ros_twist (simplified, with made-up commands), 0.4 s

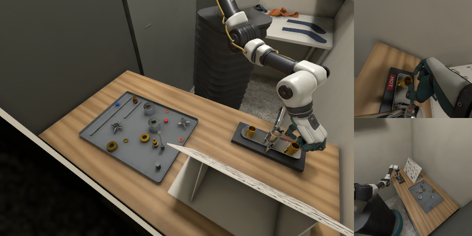R 678 -158 85, 0 0 -100, 95 32 0, 16, tips 17 25 107, 17 69 108, 6 44 74, -10 40 66, -22 39 60. Base. Camera 808 -639 589, -61 20 -76, 36 93 -4

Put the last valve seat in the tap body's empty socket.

twist: {linear: {x: -0.005, y: -0.007, z: 0.039}, angular: {x: 0.00, y: 0.00, z: -0.01}}
gripper: {position: 0.019}
thumb: {thumb_x: 0.000, thumb_y: -0.005, thumb_z: 0.000}
index: {index_x: 0.000, index_y: 0.005, index_z: 0.000}
middle: {middle_x: 0.000, middle_y: 0.000, middle_z: 0.000}
ring: {ring_x: 0.000, ring_y: 0.000, ring_z: 0.000}
little: {little_x: 0.000, little_y: 0.000, little_z: 0.000}
cmd_vel: {linear: {x: 0.000, y: 0.000}, angular: {z: 0.000}}
